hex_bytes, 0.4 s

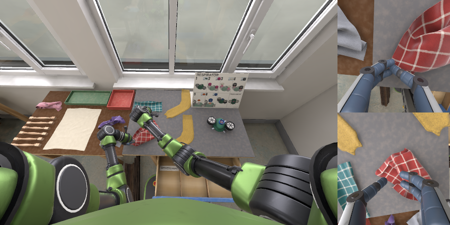R -130 784 417, 13 99 -2, -14 0 -99, 27, tips 0 -23 145, 12 21 147, -12 21 147. L -281 857 288, 1 100 9, 100 -1 0, 0, tips 0 0 143, 12 -6 148, -12 -10 145. Base. Head 0 57. Camera 1651, 0 84 54, 100 0 0

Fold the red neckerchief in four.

76181B84E7D27A99A2C97800800800800800800800800800800800800800800800FFA800800800800800800800800800800800800800800
